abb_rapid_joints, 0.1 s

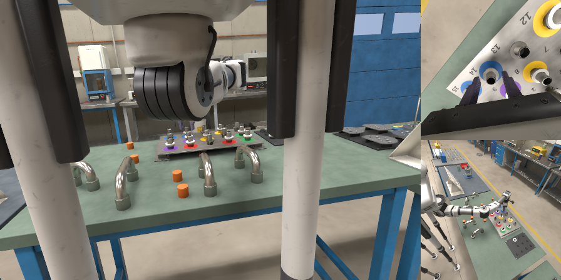R joints 35 91 -91 61 -88 90 -122, 894 -44 74, 0 0 -100, -52 -85 0, 48. Torso joints 671. Base. Camera -145 8 313, 95 -14 -29, -17 -98 -6
MoveAbsJ [34.6,91.2,-91.1,61.3,-88.3,89.6,-122.0], vmax, fine, tool0;
g_MoveTo 47.5;
Set_torso [671.4];
Set_base [0.0,0.0,0.0];

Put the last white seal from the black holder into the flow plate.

MoveAbsJ [35.2,93.0,-90.1,61.4,-87.2,91.3,-122.2], vmax, fine, tool0;
